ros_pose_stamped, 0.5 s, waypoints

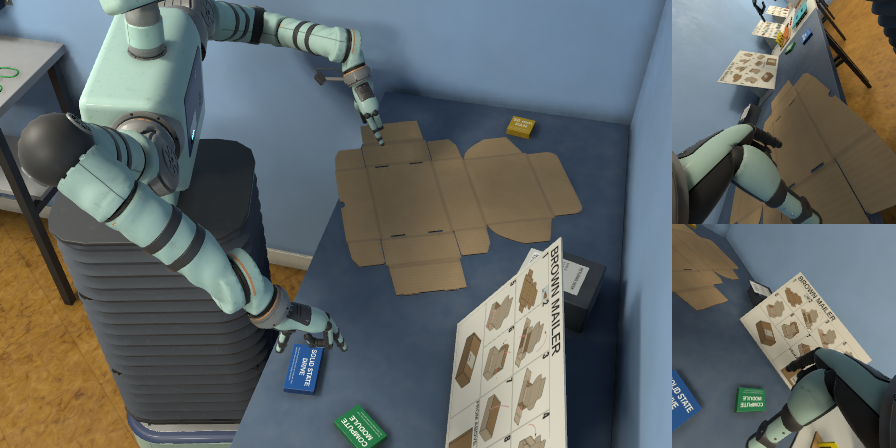R 326 -479 204, 0 0 -100, 100 0 0, 61, tips 13 -11 103, 13 89 104, 5 37 63. L 437 208 89, 20 1 -98, -37 93 -6, 61, tips 13 11 103, 13 -89 104, 5 -37 63. Base. Camera 413 -1186 1173, -4 71 -70, 100 1 -4
right_pose: {position: {x: 0.3260, y: -0.4788, z: 0.2043}, orientation: {x: -0.707, y: -0.707, z: 0.000, w: 0.001}}
right_gripper: {position: 0.0608}
right_thumb: {thumb_x: 0.0127, thumb_y: -0.0106, thumb_z: 0.1032}
right_index: {index_x: 0.0133, index_y: 0.0888, index_z: 0.1039}
right_middle: {middle_x: 0.0053, middle_y: 0.0367, middle_z: 0.0627}
left_pose: {position: {x: 0.4371, y: 0.2082, z: 0.0892}, orientation: {x: -0.190, y: 0.977, z: -0.014, w: 0.100}}
left_gripper: {position: 0.0609}
left_thumb: {thumb_x: 0.0128, thumb_y: 0.0106, thumb_z: 0.1032}
left_index: {index_x: 0.0132, index_y: -0.0889, index_z: 0.1039}
left_middle: {middle_x: 0.0053, middle_y: -0.0369, middle_z: 0.0628}
base: {forward: 0.0000, left: 0.0000, turn_left: 0.000}

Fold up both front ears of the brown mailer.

right_pose: {position: {x: 0.3261, y: -0.4788, z: 0.2043}, orientation: {x: -0.707, y: -0.707, z: 0.000, w: 0.001}}
right_gripper: {position: 0.0607}
right_thumb: {thumb_x: 0.0126, thumb_y: -0.0103, thumb_z: 0.1033}
right_index: {index_x: 0.0138, index_y: 0.0890, index_z: 0.1043}
right_middle: {middle_x: 0.0053, middle_y: 0.0367, middle_z: 0.0626}
left_pose: {position: {x: 0.3977, y: 0.2342, z: 0.0684}, orientation: {x: -0.212, y: 0.977, z: 0.000, w: 0.002}}
left_gripper: {position: 0.0608}
left_thumb: {thumb_x: 0.0127, thumb_y: 0.0103, thumb_z: 0.1033}
left_index: {index_x: 0.0135, index_y: -0.0890, index_z: 0.1042}
left_middle: {middle_x: 0.0053, middle_y: -0.0369, middle_z: 0.0627}
